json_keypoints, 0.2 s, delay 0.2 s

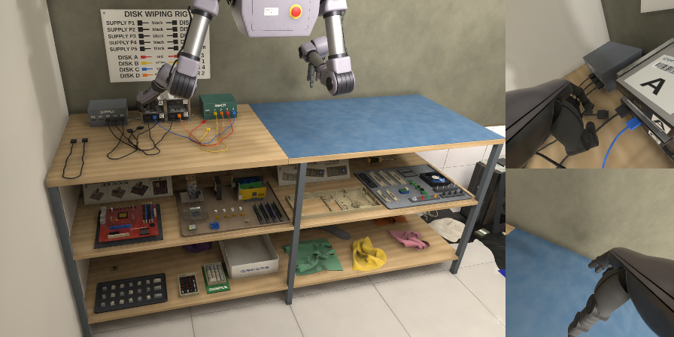R 321 -321 188, 0 0 -100, 94 -34 0, 96, tips 15 -12 123, 26 105 124, 5 106 125, -16 106 122, -40 102 103. L 308 472 85, 18 -4 -98, -10 -99 2, 5, tips 15 -32 108, 22 -61 109, 5 -43 74, -11 -40 66, -27 -38 60. Base. Camera -1469 485 736, 85 -25 -47, -26 -96 3
{"right": {"points": [320.1, -321.0, 307.5, 265.9, -301.0, 187.4, 375.1, -340.3, 187.7], "thumb": [15.0, -12.0, 123.1], "index": [25.9, 105.4, 124.4], "middle": [5.0, 106.3, 125.3], "ring": [-16.1, 106.2, 121.7], "little": [-39.7, 102.0, 103.2]}, "left": {"points": [286.5, 476.8, 202.8, 306.9, 459.7, 85.1, 309.3, 484.4, 84.6], "thumb": [15.4, -32.0, 108.2], "index": [22.1, -60.5, 109.3], "middle": [5.0, -43.2, 74.3], "ring": [-11.3, -39.9, 66.1], "little": [-27.1, -37.9, 59.5]}, "base": [0.0, 0.0, 0.000]}

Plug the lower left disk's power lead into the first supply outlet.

{"right": {"points": [320.0, -320.9, 307.5, 266.0, -301.2, 187.3, 375.1, -340.5, 187.7]}, "left": {"points": [273.9, 532.4, 160.0, 288.6, 511.6, 42.1, 297.6, 535.2, 41.7], "thumb": [15.4, -31.4, 108.1], "index": [22.2, -60.5, 109.4], "middle": [5.0, -43.3, 73.8], "ring": [-11.5, -39.8, 66.2], "little": [-27.2, -38.0, 59.7]}, "base": [0.1, 0.0, 0.000]}
